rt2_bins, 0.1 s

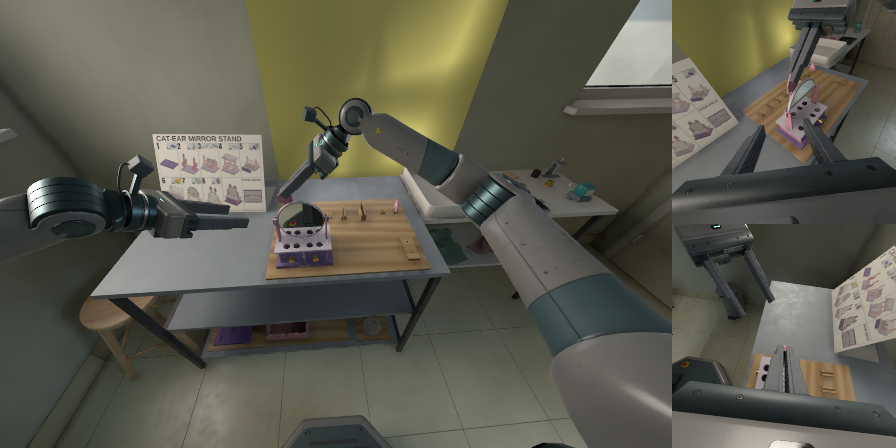R 649 105 249, -3 71 -71, 100 3 -2, 4. L 568 224 238, 60 -54 -59, -66 -75 1, 70. Base. Head -3 42. Camera 139 -3 590, 74 -4 -67, -5 -100 0

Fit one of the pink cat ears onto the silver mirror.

0 128 128 127 128 128 128 254 128 128 128 128 128 128 116 128 128 128 128 128
